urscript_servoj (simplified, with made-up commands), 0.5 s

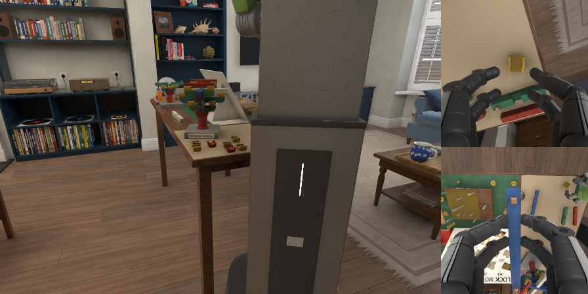R joints -17 70 27 13 125 142 -69, 676 -13 1241, 0 1 -100, -85 -52 0, 13, tips 18 -14 146, 18 15 146, -18 15 146, -18 -14 146. L joints -47 24 38 18 150 96 -66, 440 -189 881, 0 1 -100, 10 -99 -1, 41, tips 18 28 147, 18 -29 147, -18 -28 147, -18 28 147. Torso joints 838. Base. Camera -827 106 1158, 93 16 -33, 16 -99 -1
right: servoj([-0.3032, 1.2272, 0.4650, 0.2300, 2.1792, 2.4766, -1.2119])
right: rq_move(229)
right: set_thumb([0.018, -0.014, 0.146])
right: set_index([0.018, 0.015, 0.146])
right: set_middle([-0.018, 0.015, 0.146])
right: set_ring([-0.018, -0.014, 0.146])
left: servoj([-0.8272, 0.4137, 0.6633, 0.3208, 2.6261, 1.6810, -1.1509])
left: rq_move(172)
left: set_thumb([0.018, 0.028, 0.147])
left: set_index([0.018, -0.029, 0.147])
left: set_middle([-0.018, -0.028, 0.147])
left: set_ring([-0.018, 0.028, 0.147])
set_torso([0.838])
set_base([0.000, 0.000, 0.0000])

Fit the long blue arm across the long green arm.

right: servoj([-0.3025, 1.2272, 0.4655, 0.2294, 2.1799, 2.4775, -1.2128])
right: rq_move(254)
right: set_thumb([0.018, -0.005, 0.142])
right: set_index([0.018, 0.000, 0.140])
right: set_middle([-0.018, 0.002, 0.141])
right: set_ring([-0.018, -0.001, 0.141])
left: servoj([-0.8323, 0.4425, 0.6278, 0.3131, 2.6457, 1.6524, -1.1692])
left: set_thumb([0.018, 0.029, 0.147])
